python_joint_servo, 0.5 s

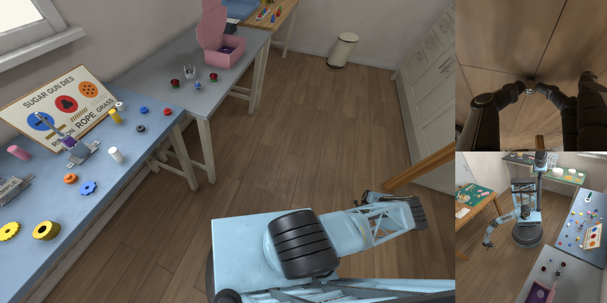R joints 83 103 24 49 -61 52 70, 197 -700 31, -35 6 -94, -31 -95 5, 20, tips 0 -25 175, 30 103 173, 0 19 177, -30 95 176. Torso joints 159. Base. Camera 13 194 1301, 58 -7 -81, -11 -99 0
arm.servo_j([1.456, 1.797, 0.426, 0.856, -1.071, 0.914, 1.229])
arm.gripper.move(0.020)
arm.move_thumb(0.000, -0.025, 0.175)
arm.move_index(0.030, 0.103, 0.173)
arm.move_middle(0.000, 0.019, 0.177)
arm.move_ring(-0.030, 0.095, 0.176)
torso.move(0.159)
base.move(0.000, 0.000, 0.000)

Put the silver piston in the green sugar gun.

arm.servo_j([1.462, 1.564, 0.416, 1.195, -1.089, 0.889, 1.390])
arm.gripper.move(0.005)
arm.move_thumb(0.000, -0.016, 0.172)
arm.move_index(0.030, 0.109, 0.170)
arm.move_middle(0.000, 0.004, 0.172)
torso.move(0.162)
